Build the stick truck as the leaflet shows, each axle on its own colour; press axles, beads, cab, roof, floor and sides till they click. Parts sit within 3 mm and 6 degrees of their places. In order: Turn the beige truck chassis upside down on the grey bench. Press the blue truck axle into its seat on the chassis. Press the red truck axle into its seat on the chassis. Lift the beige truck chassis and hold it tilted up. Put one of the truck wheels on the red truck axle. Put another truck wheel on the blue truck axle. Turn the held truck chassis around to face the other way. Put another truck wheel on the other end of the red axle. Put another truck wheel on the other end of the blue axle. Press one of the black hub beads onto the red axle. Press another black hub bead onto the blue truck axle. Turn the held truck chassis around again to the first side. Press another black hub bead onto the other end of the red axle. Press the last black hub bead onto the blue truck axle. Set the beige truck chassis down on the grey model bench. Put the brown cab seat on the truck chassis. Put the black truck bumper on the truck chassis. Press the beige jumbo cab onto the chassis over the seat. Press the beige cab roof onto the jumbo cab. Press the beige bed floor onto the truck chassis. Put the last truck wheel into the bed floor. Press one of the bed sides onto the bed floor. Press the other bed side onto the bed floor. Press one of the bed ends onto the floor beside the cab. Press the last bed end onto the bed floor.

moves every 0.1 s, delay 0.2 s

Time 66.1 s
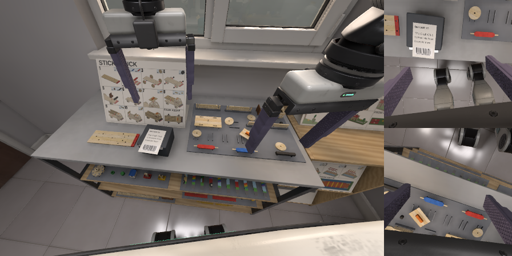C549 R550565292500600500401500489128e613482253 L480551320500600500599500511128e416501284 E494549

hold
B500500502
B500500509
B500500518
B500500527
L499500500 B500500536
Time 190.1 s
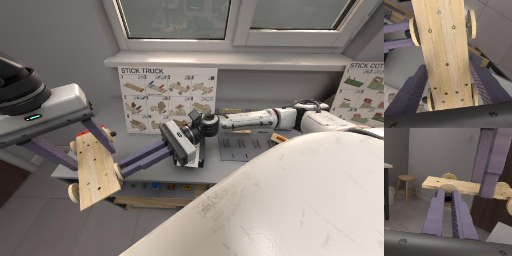C549 R457574280418499443443501582013e587567321 L438573288501600501417501444072e392500227 E467549

hold
hold
hold
R501500501500500500510
hold
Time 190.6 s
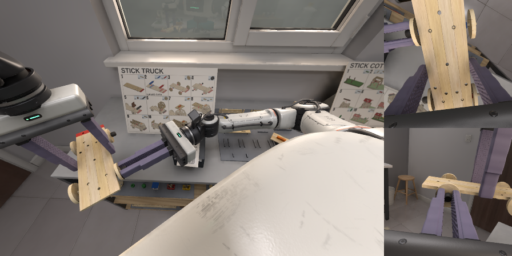C549 R457574280417499444444501583013e587567321 L438573287501600500417501444072e392500227 E467549

hold
hold
hold
hold
hold
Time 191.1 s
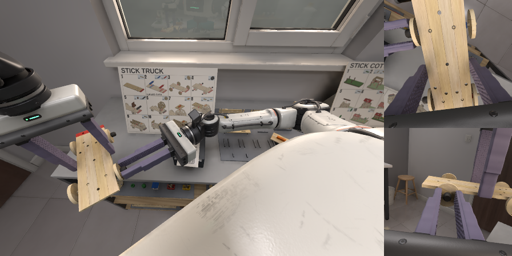C549 R457574280417499444444501583023e587567321 L438573287501600500416501445072e392500227 E467549

R504500502 L500500500500503500500
R510500507 L500500500500507500500
R519501514 L500499500500516501500
R528501520 L500499500500526501500
R535502523502500499500 L501500500500535500500
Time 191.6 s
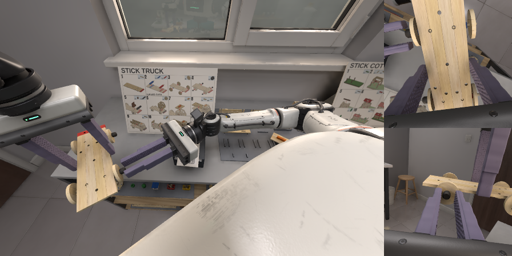C549 R459574282418499443443500582023e589566320 L438573287501600500414501449072e392501227 E467549

R538504525505500497500 L500500500500541500500
R540508527508500494500 L499500499501545500500
R542511530511500492500 L499500499501546500500e497506500
R546513532514500490500 L500500500500546501500
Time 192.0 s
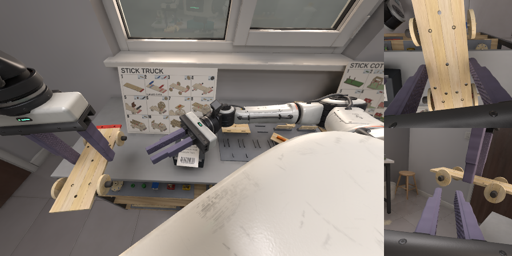C549 R473575292417503444444499583023e601557315 L438573287500600500400500498072e391504229 E467549

R549516534516500488500 L500499500500546501500
R551516536516499488500 L500500500500546500500
R552516537516498488503 L500500500500545500500
R552516537516498487500 L500500500500545500500
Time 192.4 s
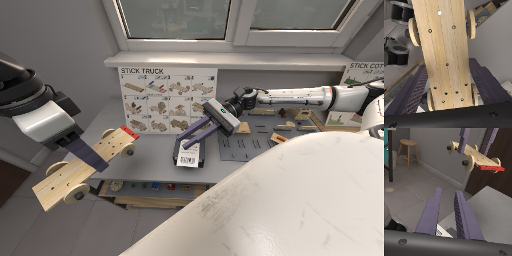C549 R493581306419526448444490582023e612541309 L437573287499600501423499564072e390508229 E467549

R552516537516498487500 L500500500500546500500e499505501
R553516537515497487500 L500500500500546500500
R553515538515497487500 L500499500500546501500
R553515538516497487500 L500500499500546501500
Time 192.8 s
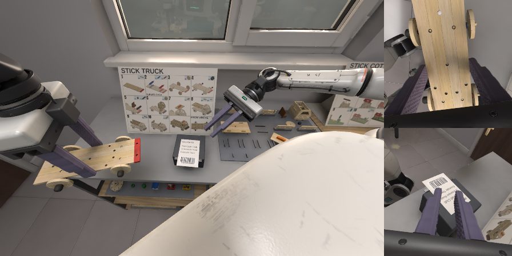C549 R516588322427552455439482577023e617531302 L438573287500600501482499598072e389512230 E467549

R554515538515496486500 L500500499500546500500
R555515538515496486500 L499500499499542500500
R555516538515496486500e501502499 L499500500499537500500e500502501
R555515538514496485500 L501500500500528500500
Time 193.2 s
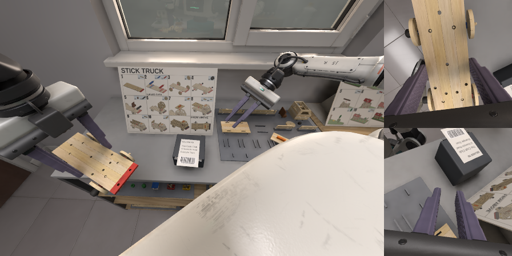C549 R539594339441574466432477569026e618527300 L438573287500600501551499586072e388515231 E467549

R554514539514495485500 L501499500500518500500
R554514539514495485500 L500500500500510500500
R555513539513495484500
R555513538513495484500
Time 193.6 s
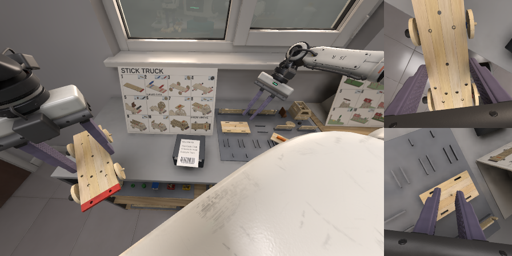C549 R563600356460590481423478560026e618528300 L437573287501600500582499557072e388516231 E467549

R555513539513495484500
R555512539512494484500
R553511538511494484500
R546511534510496485500
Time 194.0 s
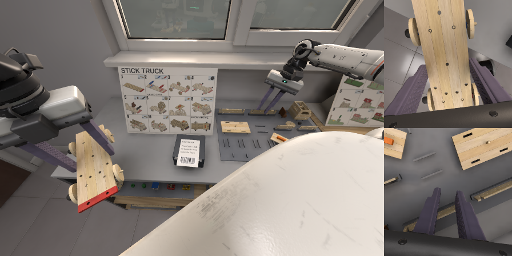C549 R587605373482598497414486550026e617530302 L438573287501600501584499554072e388517231 E467549

R537510527509497488500 L500499500500501500500
R525512518506497492500
R514516511503498495500
R505516506
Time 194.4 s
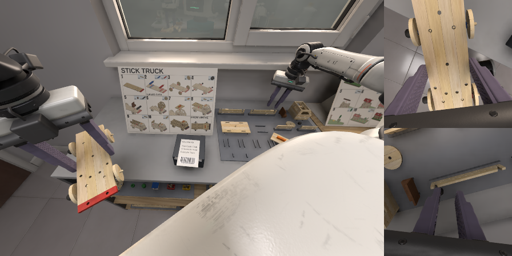C549 R607609387502600510410497543026e615535306 L437573287501600501584499554072e388517231 E467549

R502511502501500499500
R500506500
hold
hold
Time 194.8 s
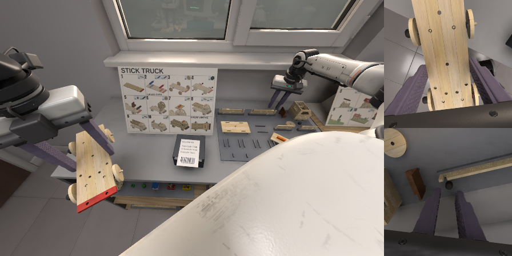C549 R611615390506599512409500541026e614537307 L437573287501600501585499553072e388517231 E467549

hold
hold
R500502500
R500505500
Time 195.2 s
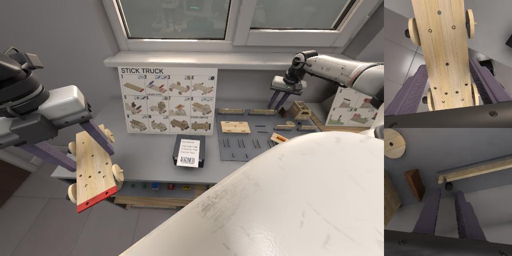C549 R611616390506599513409500541026e614537307 L437573287501600501585499553072e388517231 E467549

R499510499
R499512498
R499509499
R500506499
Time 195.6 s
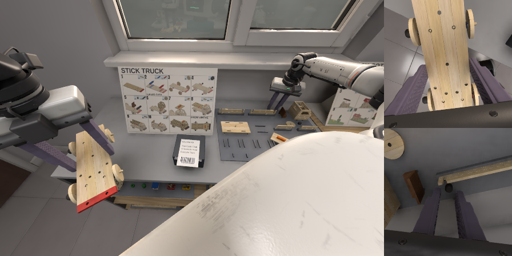C549 R611618389506599513409500541026e613538307 L437573287501600501585499553072e388517231 E467549

hold
hold
hold
R500500500501500500474
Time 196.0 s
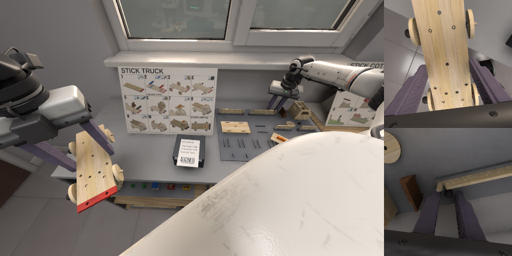C549 R611621389506599513409500541026e613538307 L437573287501600501585499553072e388517231 E467549

hold
hold
hold
hold
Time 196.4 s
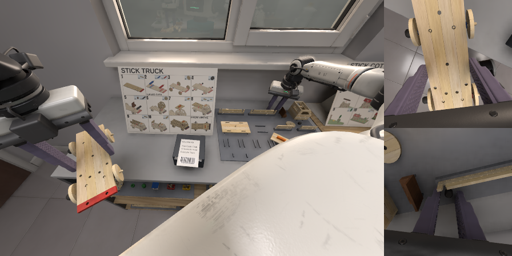C549 R611621389506599514409500541026e614538307 L437573287501600501585499553072e388517231 E467549

hold
hold
hold
hold
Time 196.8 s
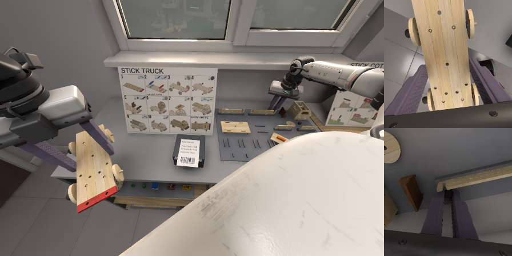C549 R611621389506599514409500541013e614538307 L437573287501600501585499553072e388517231 E467549

hold
R500493500
R500485500
R498475499499500500500
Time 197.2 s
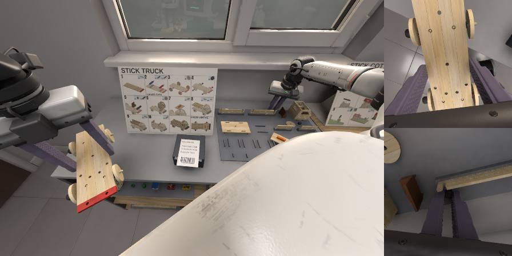C549 R611621389506599514409500541013e614538307 L437573287501600501585499553072e388517231 E467549

R495469496499501501500
R486473489497502504500
R474480482495503507500
R460487473493504511500 L500500500
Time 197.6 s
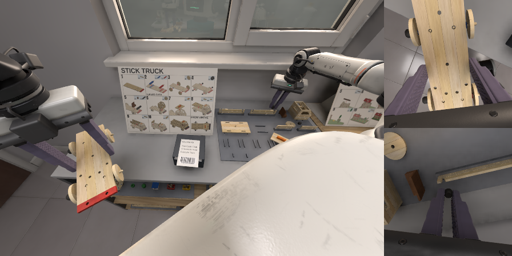C549 R610611388505599513409500542013e615535305 L437573287501600500585499553072e388517231 E467549

R451490466492505513500
R446491462491505514500
R444491460489505515500
R444490460488506515500e504497493
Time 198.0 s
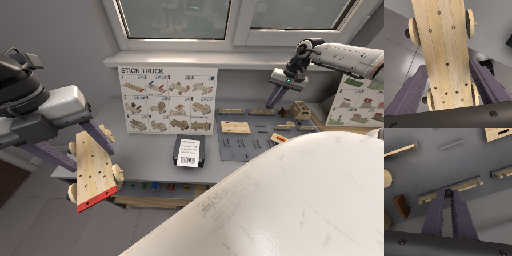C549 R594604377492600504412491547013e617529302 L437573287501600500585499553072e388517231 E467549

R444489461488506515500
R443488461489506515500
R443489461488505514500
R443488461487505514500
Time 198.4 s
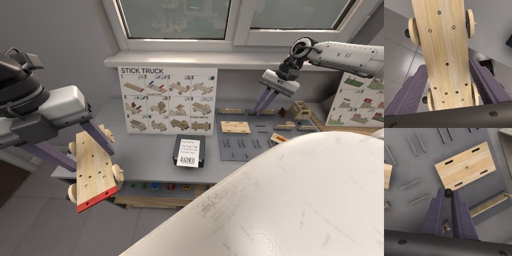C549 R569600359471595490420482557013e619526298 L437573287501600500585499553072e388517231 E467549

R443488461487505514500
R444487461487505514500
R444487462487505514500
R444487462487504513500
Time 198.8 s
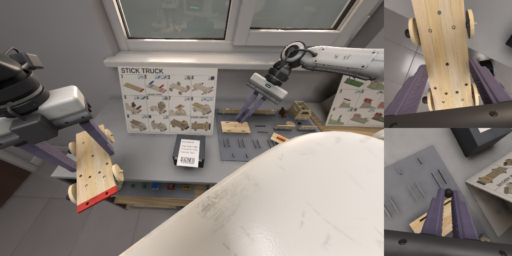C549 R545595342452585477429478567013e620525297 L437573287501600500585499553072e388517231 E467549

R444487462486504513500
R444487462486504512500
R444486462486504512500
R445485462486503512500
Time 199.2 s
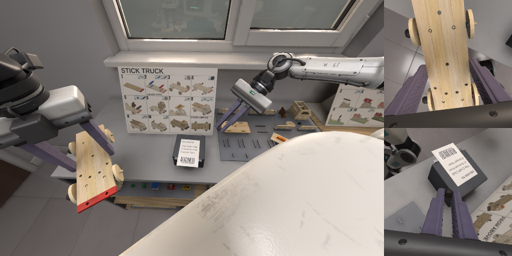C549 R521589325436568465437480575013e619527299 L437573287501600500585499553072e388517231 E467549

R445486462485503512500
R445486463485503512500
R446485464485502512500
R448486465486502511500
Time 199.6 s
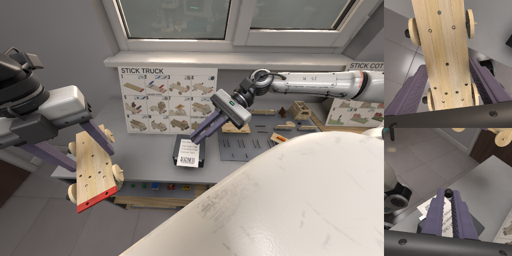C549 R497583307425548455444487582013e615536306 L437573287501600501585499553072e388517231 E467549

R451488467487502510500e472533520
R458490472490501508500
R465493477493501506500
R472496483496501503500
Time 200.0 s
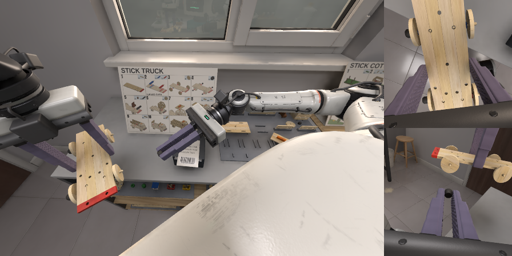C549 R475577291418525449447497584013e604551315 L437573287501600501585499553072e388517231 E467549

R479499487498500501500
R485500492
R491500496
R496500498
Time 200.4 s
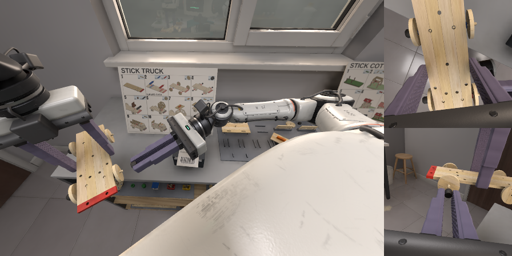C549 R462575283417517447447500585013e594559320 L437573287501600501585499553072e388517231 E467549

hold
hold
hold
R500501500500501500500
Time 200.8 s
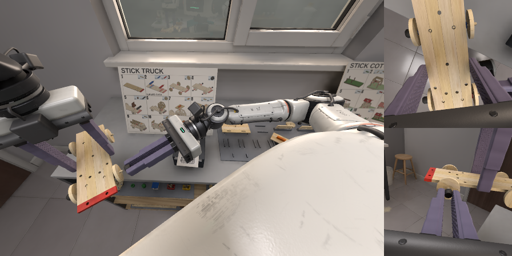C549 R460575281417517447447500585013e591560321 L437573287501600501585499553072e388517231 E467549

R500502500
R499501500500501499500
R498500499
R497500497
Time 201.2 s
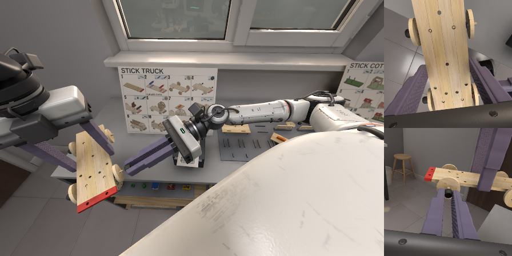C549 R460575281416517448447500585013e591560321 L437573287501600501585499553072e388517231 E467549

R496500497
R496500497
R495500497
R492500495
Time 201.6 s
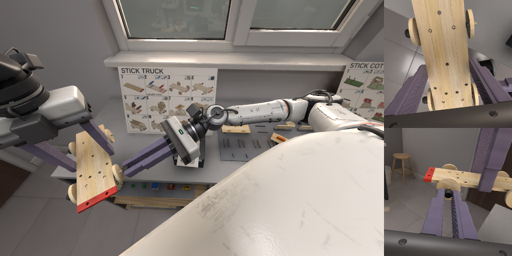C549 R458575281416517449448501585013e590560322 L437573287501600501585499553072e388517231 E467549

R490500494
R489500494
R489500493500500501500
R490499494
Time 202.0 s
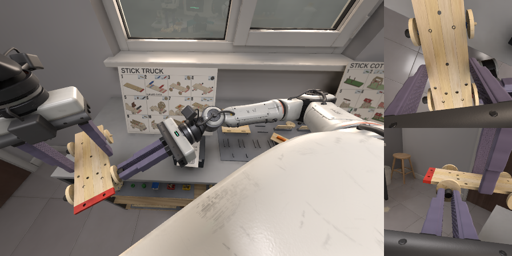C549 R456576279416518449448501585013e587560324 L436573286499600499585501552072e388517231 E467549

R491499495
hold
R494499498
R499499501
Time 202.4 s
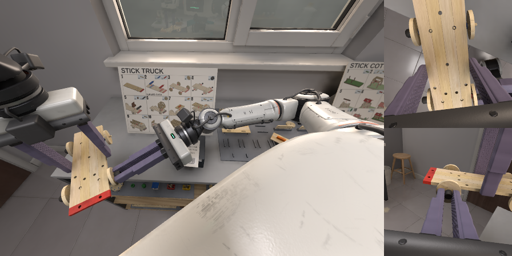C549 R454576277416518448448501585013e584561325 L435573286497600499586503551072e388516231 E467549

R504498504
R507499505
R508499506
hold
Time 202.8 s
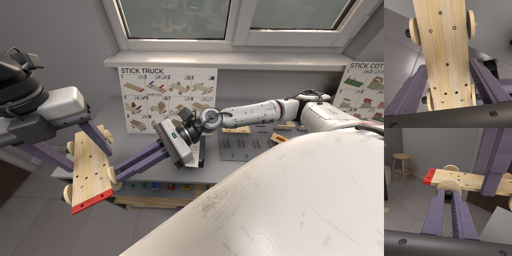C549 R455576278416517448448501585013e586561324 L437573287499600500585501552072e388516231 E467549

R502500502
hold
hold
R500500500
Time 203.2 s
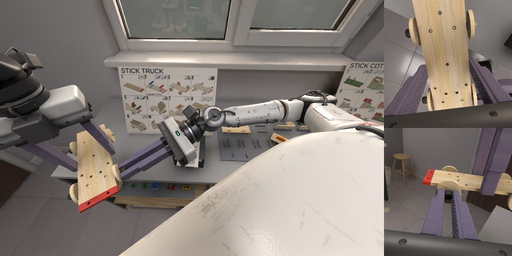C549 R457575279416517448448501585013e588561323 L438573287501600501584498554072e388517231 E467549

hold
hold
hold
R500500500
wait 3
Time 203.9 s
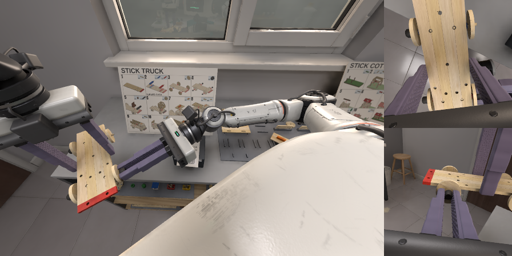C549 R456575279416517448448501585013e588561323 L438573287501600501584499554072e388517231 E467549

hold
R501500500500500500510
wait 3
R500500500
hold
R503500503
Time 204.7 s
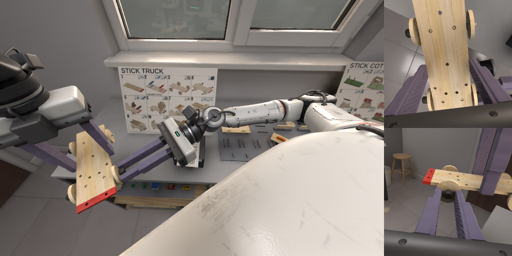C549 R457575279416517448448501585023e588561323 L437573287501600500585499553072e388517231 E467549

R510500507
R519500513
R529500518
R536501521499501498500
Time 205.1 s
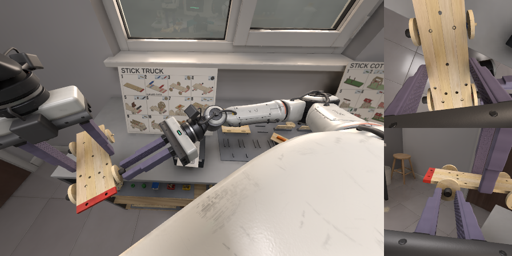C549 R458575281416517449448501585023e590561322 L437573287501600500585499553072e388517231 E467549

R540503521498501494500
R543505521496501489500
R547509522493503484500
R552512523491505481500
